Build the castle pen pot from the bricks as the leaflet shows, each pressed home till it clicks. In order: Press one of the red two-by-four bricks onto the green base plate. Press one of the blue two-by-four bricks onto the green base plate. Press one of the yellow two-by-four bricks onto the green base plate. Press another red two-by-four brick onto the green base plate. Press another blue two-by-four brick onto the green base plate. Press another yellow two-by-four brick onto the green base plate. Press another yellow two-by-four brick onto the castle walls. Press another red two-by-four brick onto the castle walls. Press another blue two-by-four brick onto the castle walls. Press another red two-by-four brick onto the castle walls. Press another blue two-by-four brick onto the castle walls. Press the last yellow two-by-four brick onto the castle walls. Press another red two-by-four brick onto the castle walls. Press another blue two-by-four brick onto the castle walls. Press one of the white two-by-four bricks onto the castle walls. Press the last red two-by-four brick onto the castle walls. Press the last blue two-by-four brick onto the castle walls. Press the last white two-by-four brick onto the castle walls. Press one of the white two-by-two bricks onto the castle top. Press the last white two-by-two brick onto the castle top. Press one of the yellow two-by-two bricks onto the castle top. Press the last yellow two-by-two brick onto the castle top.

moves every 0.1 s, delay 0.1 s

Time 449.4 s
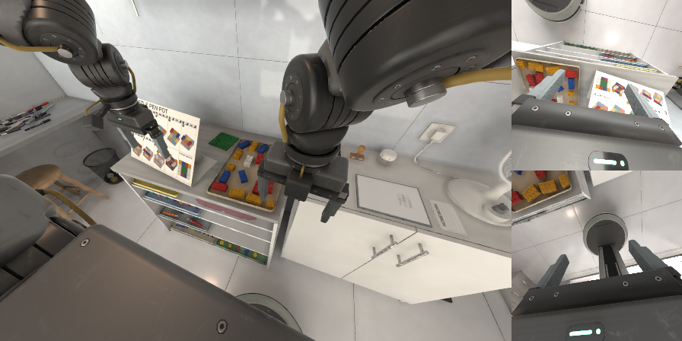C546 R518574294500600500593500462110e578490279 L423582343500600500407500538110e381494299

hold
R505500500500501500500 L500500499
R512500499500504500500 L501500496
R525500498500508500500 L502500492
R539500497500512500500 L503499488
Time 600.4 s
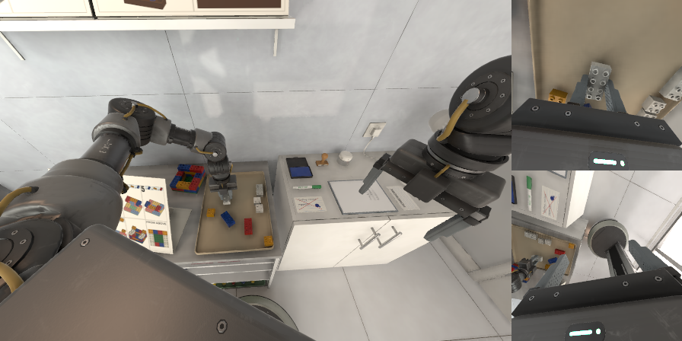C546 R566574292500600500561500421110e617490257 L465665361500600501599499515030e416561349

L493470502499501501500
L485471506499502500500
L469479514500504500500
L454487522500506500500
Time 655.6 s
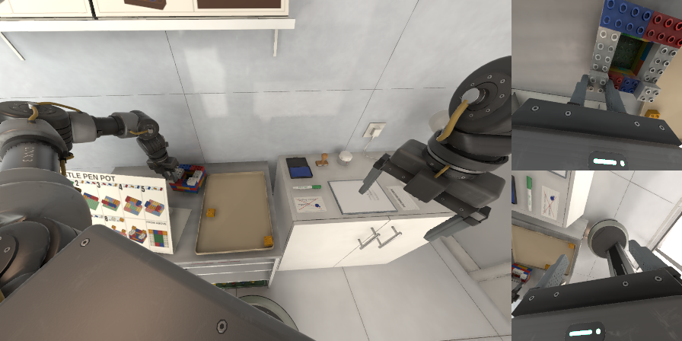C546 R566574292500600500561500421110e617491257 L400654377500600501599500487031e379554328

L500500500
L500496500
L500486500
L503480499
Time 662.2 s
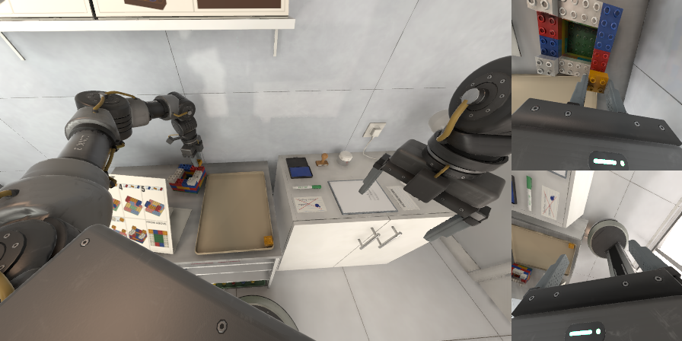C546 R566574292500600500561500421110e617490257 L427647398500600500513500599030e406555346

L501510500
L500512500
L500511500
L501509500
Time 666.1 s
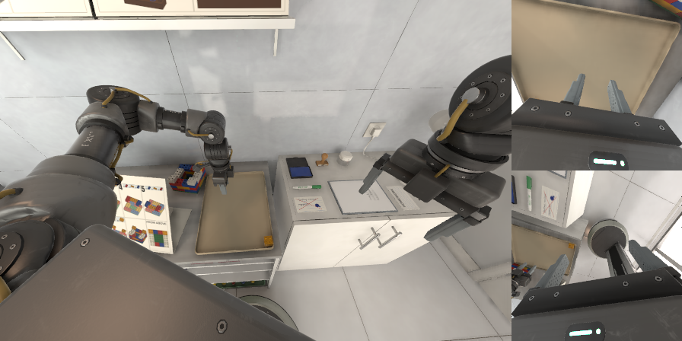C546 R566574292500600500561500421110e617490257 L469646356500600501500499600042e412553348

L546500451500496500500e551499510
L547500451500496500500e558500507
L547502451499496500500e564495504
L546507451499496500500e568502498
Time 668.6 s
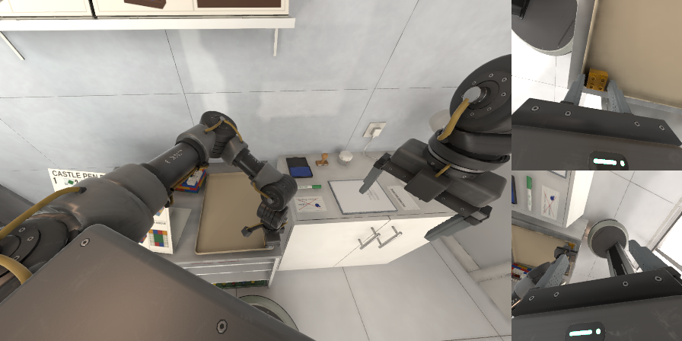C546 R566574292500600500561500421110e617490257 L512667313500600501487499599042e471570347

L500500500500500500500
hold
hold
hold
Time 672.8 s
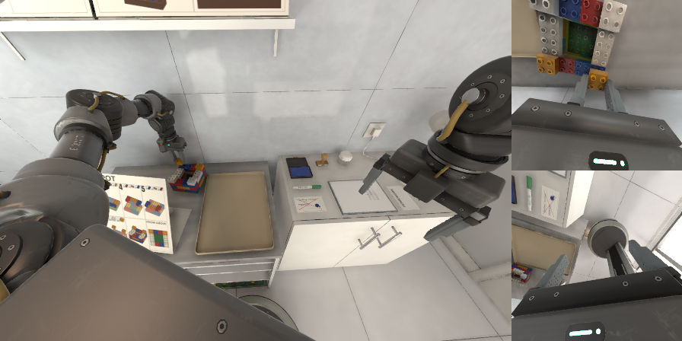C546 R566574292500600500561500421110e617490257 L404647401500600500401500513030e402555344

L499511500
L500508500
L500505500
hold
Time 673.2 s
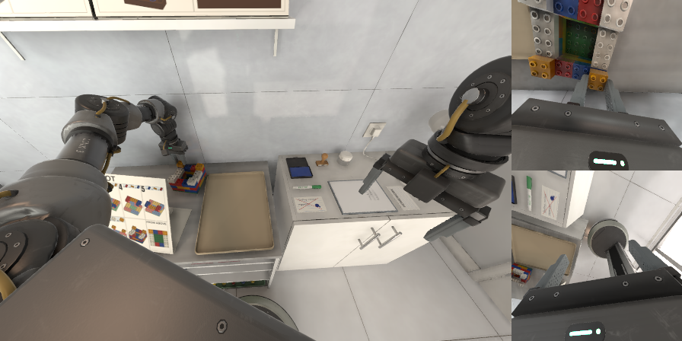C546 R566574292500600500561500421110e617490257 L404652401500600500401500513030e403558344

hold
hold
L500508500
L500513500
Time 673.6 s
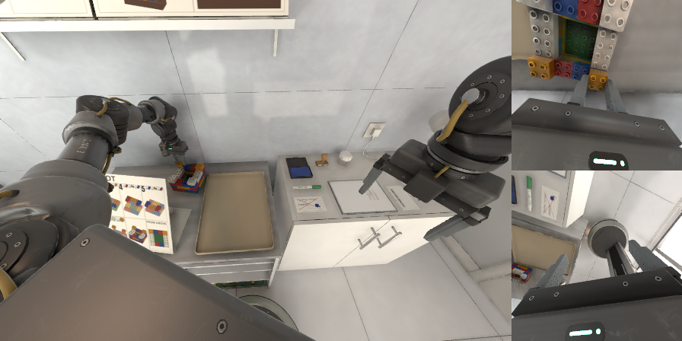C546 R566574292500600500561500421110e617490257 L404652402500600500401500513030e403558345

L500513500
hold
L500507500
L500502500
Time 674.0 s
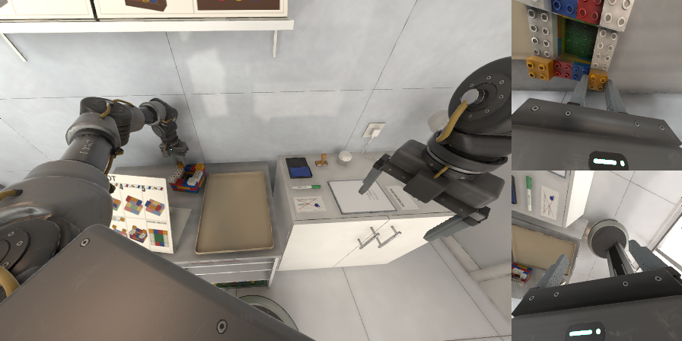C546 R566574292500600500561500421110e616490258 L404653403500600501401500513030e403559346

L500500500
hold
hold
L500500499500500500512
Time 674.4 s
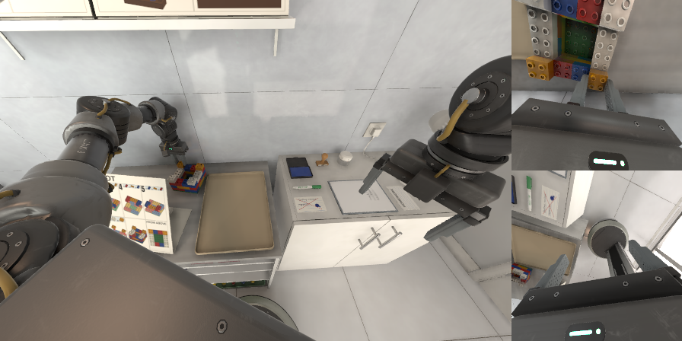C546 R566574292500600500561500421110e617490257 L404653402500600501401500513030e403558344

hold
hold
hold
L501499500
L501496500
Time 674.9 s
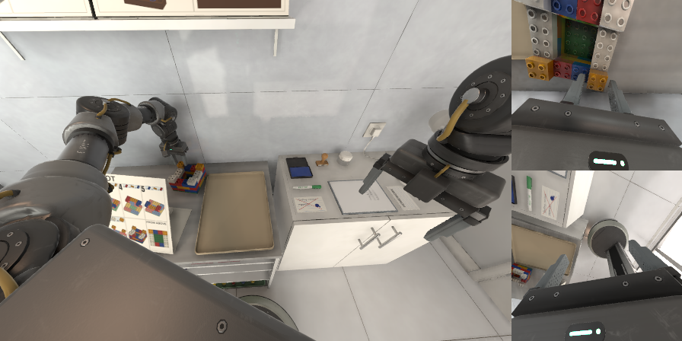C546 R566574292500600500561500421110e617490257 L404653401500600500401500513042e403558344

L502492499
L510482498
L522475496
L538479492
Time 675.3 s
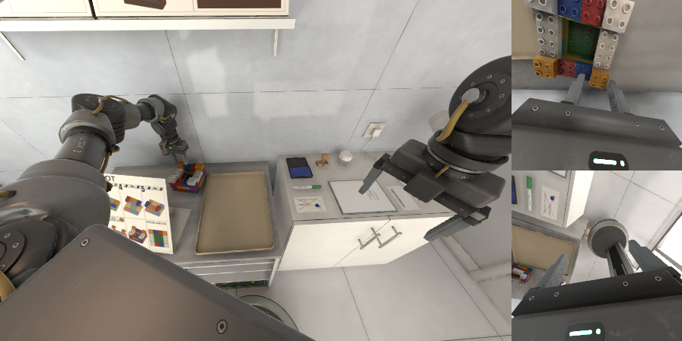C546 R566574292500600500561500421110e617490257 L406649401500600500401500513042e402556344

L551486490e508486503
L556490489
L556491489
L554491489
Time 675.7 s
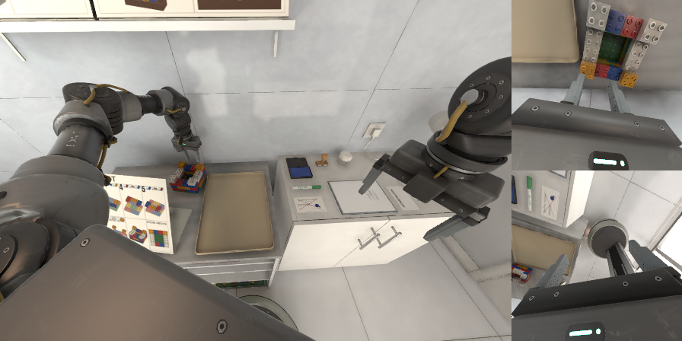C546 R566574292500600500561500421110e617490257 L426642398500600501401500513042e404550345

L551491490
L553491490e529491509
Re500502499 L554491489e533487509
L546492491e530492507
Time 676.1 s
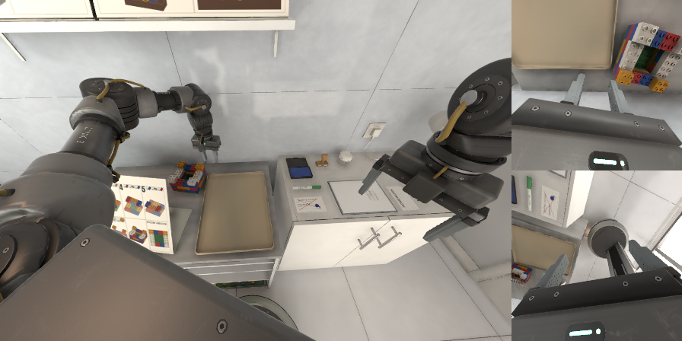C546 R566575292500600500561500421110e617491257 L449639394500600501401500513042e414548349

L534494493e521497504
L518497497
L504500498
hold
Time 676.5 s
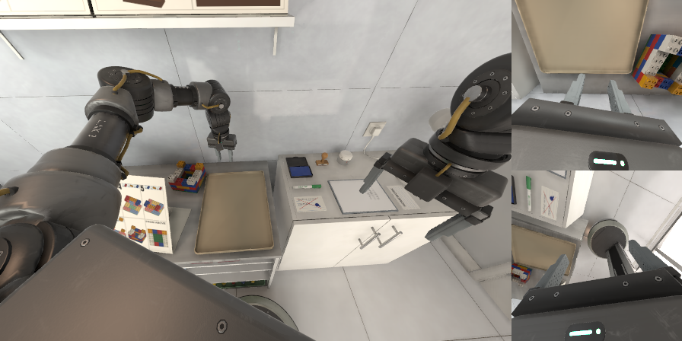C546 R566573292500600500561500421110e616490256 L464634391500600500401500513042e423544351

hold
hold
hold
hold
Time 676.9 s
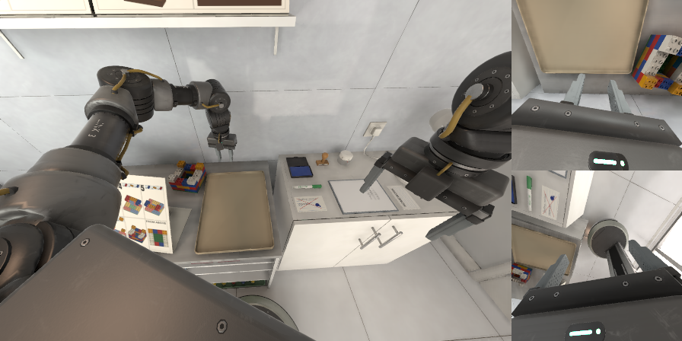C546 R566573292500600500561500421110e617490256 L464634391500600500401500513042e423544351

L500500500
hold
hold
hold
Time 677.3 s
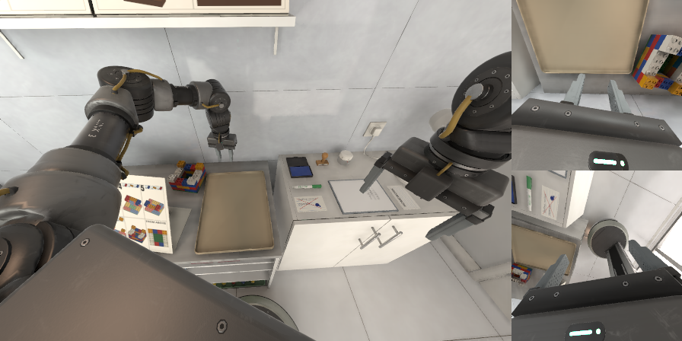C546 R566573292500600500561500421110e617490256 L464634391500600500401500513042e423544351

hold
hold
hold
hold
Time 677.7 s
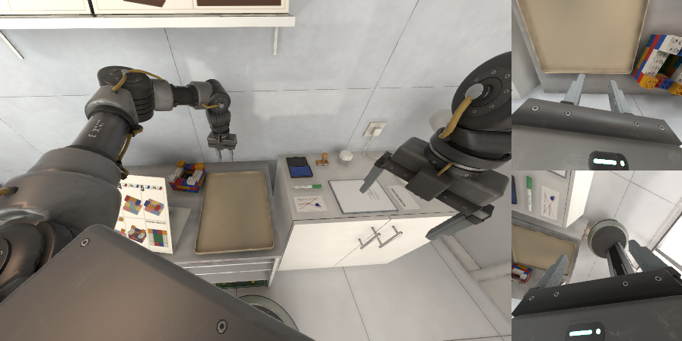C546 R566573292500600500561500421110e617490256 L464634391500600500401500513042e423544351

hold
hold
hold
hold
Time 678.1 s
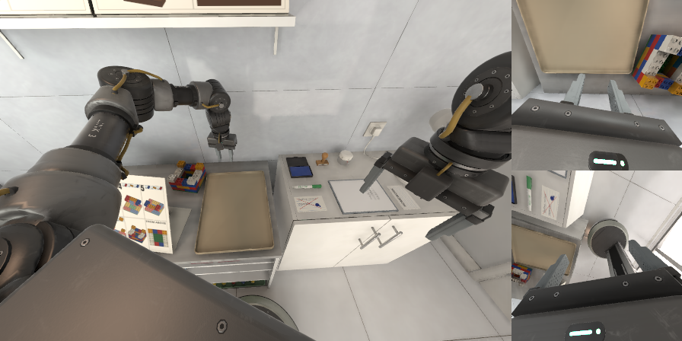C546 R566573292500600500561500421110e617490256 L464634391500600500401500513042e423544351

done
